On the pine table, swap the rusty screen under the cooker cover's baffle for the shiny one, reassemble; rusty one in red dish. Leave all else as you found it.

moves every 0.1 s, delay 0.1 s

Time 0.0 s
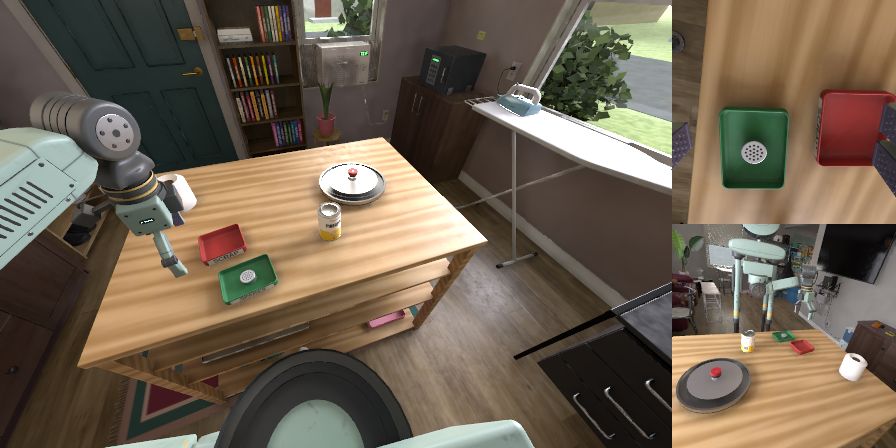C546 R418588324491600502450494586120e408548236

hold
B500498501
B500494504
B501489508
B502483512
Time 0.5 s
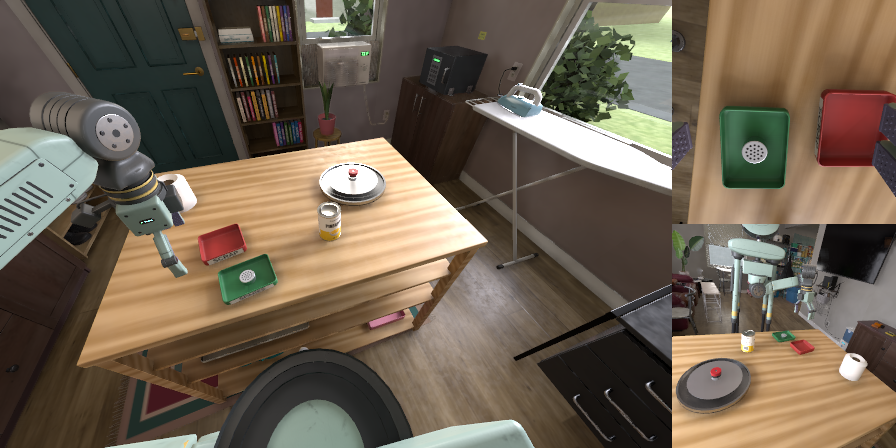C546 R418588324491600502450494586120e408548236

B502477515
B502472518
B503468521
B504464524
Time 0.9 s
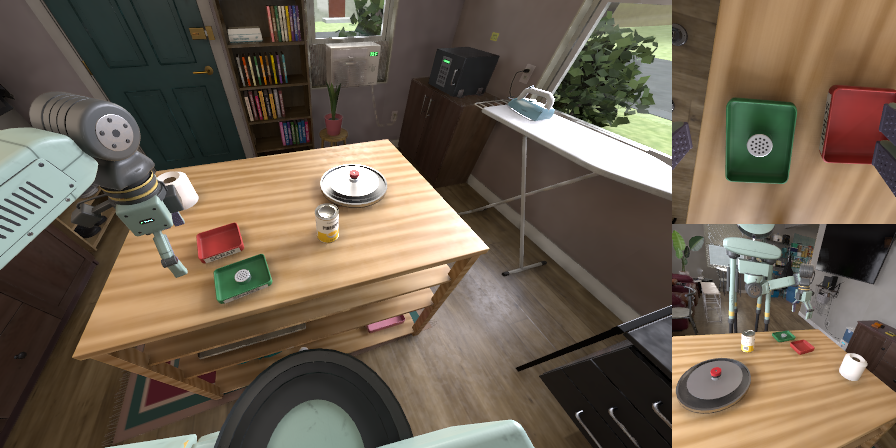C547 R424593321491600502448493585120e415553234

B504460527
B504459528
B504458528
B504457529
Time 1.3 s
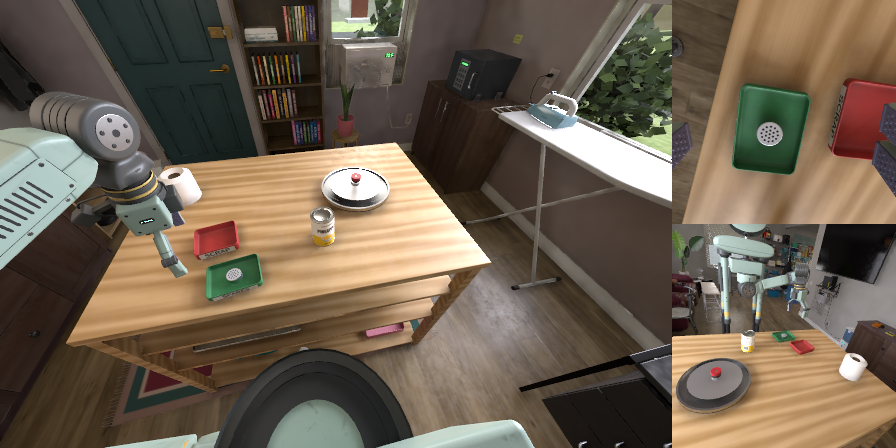C547 R425591324491600502448493585120e415551236

B504457528
B504458528
B504460527
B504462527
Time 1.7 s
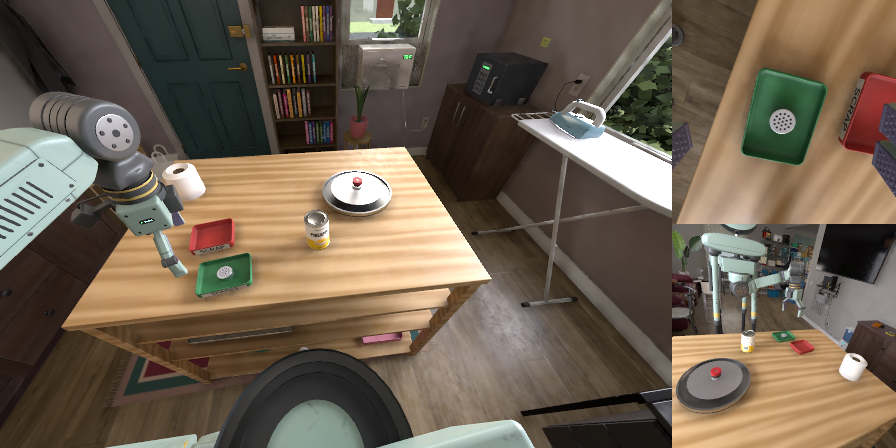C547 R419594321491600502448493585120e409554233

B504465524
B503469521
B502474517
B502478514
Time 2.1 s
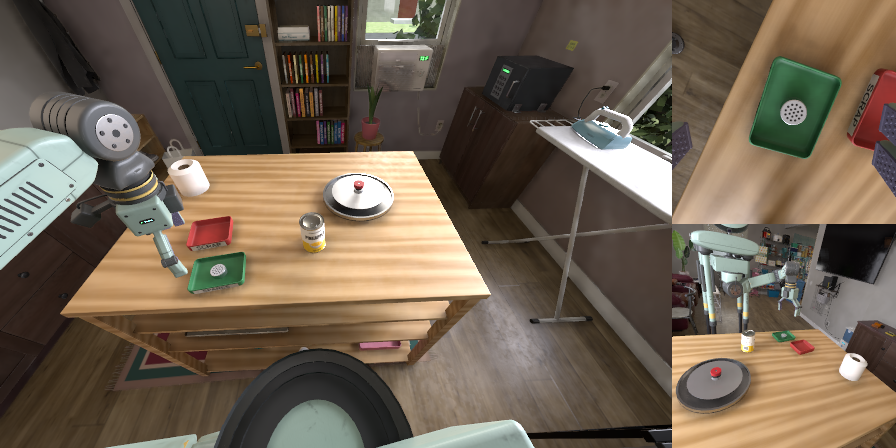C547 R419592320491600502448493585120e410552232

B501484511
B501490507
B500495503
hold
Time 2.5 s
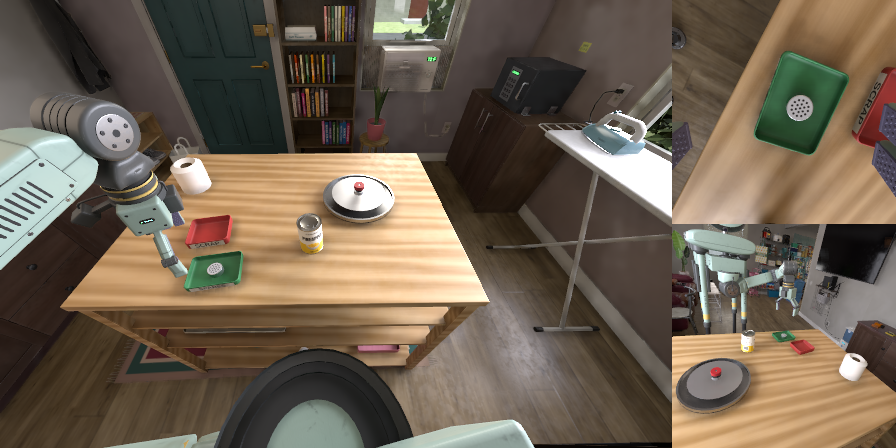C546 R420591321491600502448493585120e412551233

hold
hold
R504500503500504500460
R509500508499510500460
R518501515498519500460
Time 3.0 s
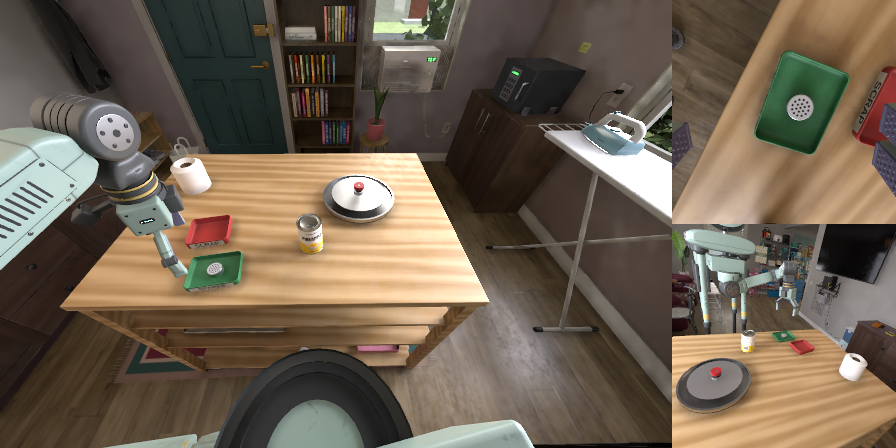C546 R421591321491600502450494586120e412551233

R525502521497527500460
R531502526497533500460e501489530
R533501528497536500460e502488533
R534501528497536499463e501496537
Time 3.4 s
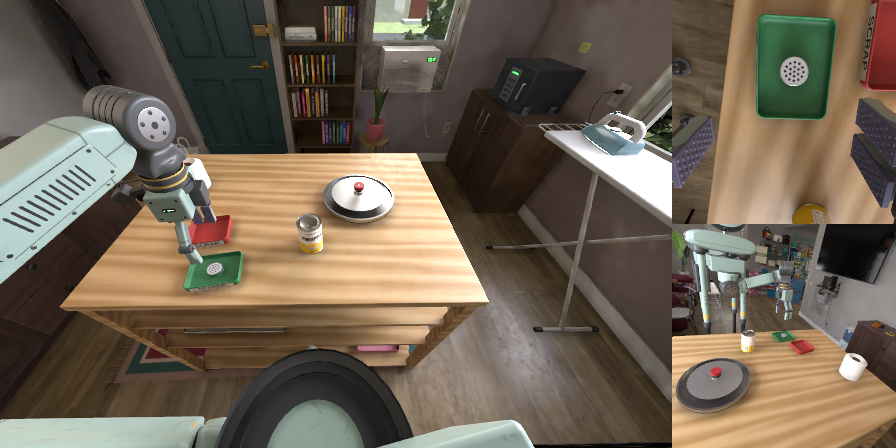C546 R431592329492600502484497599092e411550244

R534502529497537499500e500505541
R534502529498537499500
R534501529498538500500
R534501528498537500500
